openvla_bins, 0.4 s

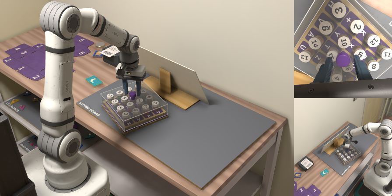R -59 -25 1559, 5 81 58, -96 -12 26, 42. Base. Camera 996, -5 -81 -58

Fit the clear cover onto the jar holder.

115 84 83 128 128 128 98 128 128 128
